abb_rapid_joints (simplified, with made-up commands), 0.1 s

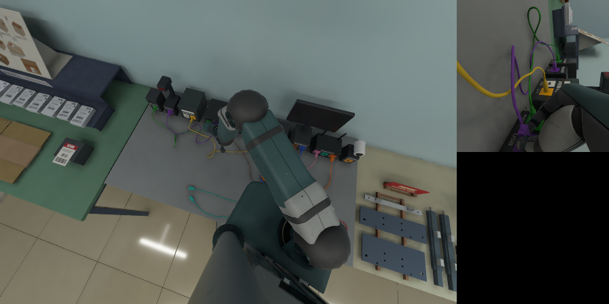R joints -62 68 100 -40 -55, 363 524 46, 63 14 -76, -22 98 0, 3, tips 17 33 125, 16 58 125, 7 45 63. Torso joints 778. Base. Head 31 69. Camera -13 202 903, 31 19 -93, 52 -85 0
MoveAbsJ [-61.7,67.9,99.9,-40.3,-54.9], v10, fine, tool0;
g_MoveTo 2.7;
Set_thumb [16.7,33.5,124.6];
Set_index [16.3,57.7,125.0];
Set_middle [6.6,44.7,63.2];
Set_torso [777.7];
Set_base [0.0,0.0,0.0];
Set_head [31.3,68.7];

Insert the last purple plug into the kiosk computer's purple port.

MoveAbsJ [-61.5,68.1,99.6,-40.1,-55.0], v20, fine, tool0;
g_MoveTo 0.0;
Set_thumb [20.5,66.2,109.7];
Set_index [22.0,26.9,108.1];
